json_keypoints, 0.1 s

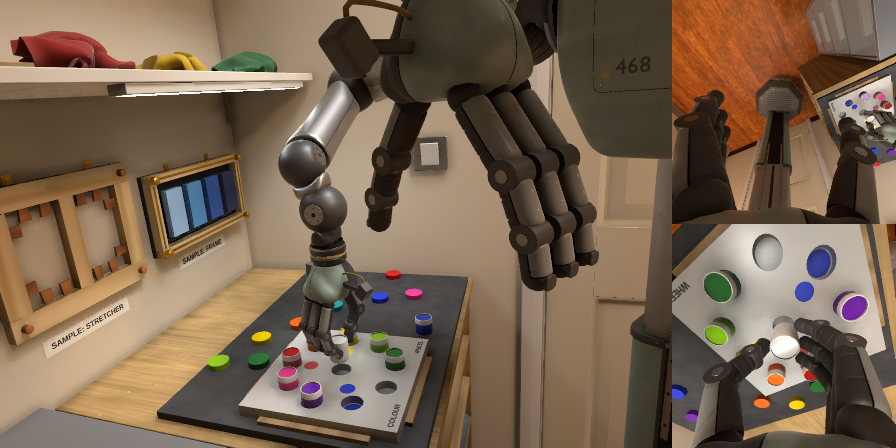R 323 -418 953, -1 0 -100, 100 10 -1, 31, tips 0 -24 145, 23 20 146, 0 25 147, -23 20 146. L 486 -24 1264, 0 0 -100, 0 -100 0, 126, tips 0 76 145, 23 -74 147, 0 -74 147, -23 -74 147. Base. Camera 724 174 1357, -56 -79 -27, -80 60 -9
{"right": {"points": [323.3, -418.0, 1072.9, 297.0, -420.2, 953.0, 348.3, -415.2, 952.8], "thumb": [0.0, -24.4, 145.1], "index": [23.0, 20.4, 146.3], "middle": [0.0, 24.7, 146.7], "ring": [-23.0, 20.4, 146.3]}, "left": {"points": [486.0, -23.9, 1383.7, 485.8, -96.8, 1263.6, 485.8, 49.3, 1263.9], "thumb": [0.0, 75.7, 144.9], "index": [23.0, -74.0, 146.6], "middle": [0.0, -74.0, 146.6], "ring": [-23.0, -74.0, 146.6]}, "base": [0.0, 0.0, 0.000]}

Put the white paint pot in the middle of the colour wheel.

{"right": {"points": [315.1, -419.2, 1064.6, 303.7, -419.3, 943.8, 340.0, -415.8, 945.8], "thumb": [0.0, -22.3, 144.9], "index": [23.0, 19.7, 146.6], "middle": [0.0, 21.7, 145.7], "ring": [-23.0, 19.7, 146.6]}, "left": {"points": [485.7, -23.9, 1383.7, 485.6, -96.8, 1263.6, 485.6, 49.3, 1263.8]}}
